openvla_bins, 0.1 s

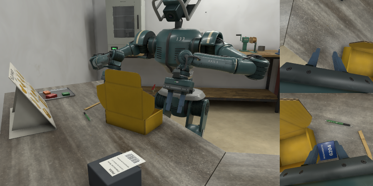R -163 12 1178, -22 98 -1, -79 -17 59, 49. L 135 64 921, -21 98 -2, -82 -16 55, 40. Base. Camera 466, -1 -96 -30

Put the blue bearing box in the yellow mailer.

141 133 116 128 125 127 79 128 128 128 128 128 128 93 128 128 128
